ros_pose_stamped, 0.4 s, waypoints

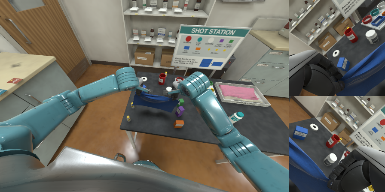R 483 -68 189, -1 0 -100, 100 8 -1, 0, tips 16 36 124, 21 50 125, 4 46 125. L 465 125 188, 0 0 -100, -100 -8 0, 2, tips 16 -43 122, 21 -58 125, 5 -62 124. Base. Camera 125 17 608, 61 14 -78, 22 -98 0
right_pose: {position: {x: 0.4831, y: -0.0681, z: 0.1887}, orientation: {x: -0.677, y: -0.736, z: 0.002, w: 0.001}}
right_gripper: {position: 0.0000}
right_thumb: {thumb_x: 0.0156, thumb_y: 0.0361, thumb_z: 0.1236}
right_index: {index_x: 0.0208, index_y: 0.0498, index_z: 0.1250}
right_middle: {middle_x: 0.0040, middle_y: 0.0459, middle_z: 0.1249}
left_pose: {position: {x: 0.4654, y: 0.1253, z: 0.1880}, orientation: {x: -0.736, y: 0.677, z: 0.002, w: 0.000}}
left_gripper: {position: 0.0022}
left_thumb: {thumb_x: 0.0165, thumb_y: -0.0429, thumb_z: 0.1215}
left_index: {index_x: 0.0209, index_y: -0.0580, index_z: 0.1245}
left_middle: {middle_x: 0.0047, middle_y: -0.0621, middle_z: 0.1243}
base: {forward: 0.0000, left: 0.0000, turn_left: 0.000}

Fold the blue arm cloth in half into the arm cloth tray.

right_pose: {position: {x: 0.4829, y: -0.0681, z: 0.1906}, orientation: {x: -0.677, y: -0.736, z: 0.002, w: 0.001}}
right_thumb: {thumb_x: 0.0165, thumb_y: 0.0448, thumb_z: 0.1206}
right_index: {index_x: 0.0206, index_y: 0.0445, index_z: 0.1226}
right_middle: {middle_x: 0.0046, middle_y: 0.0428, middle_z: 0.1239}
left_pose: {position: {x: 0.4655, y: 0.1253, z: 0.1900}, orientation: {x: -0.736, y: 0.677, z: 0.002, w: 0.001}}
left_gripper: {position: 0.0000}
left_thumb: {thumb_x: 0.0159, thumb_y: -0.0458, thumb_z: 0.1207}
left_index: {index_x: 0.0206, index_y: -0.0544, index_z: 0.1231}
left_middle: {middle_x: 0.0047, middle_y: -0.0620, middle_z: 0.1240}
base: {forward: 0.0000, left: -0.0002, turn_left: 0.000}
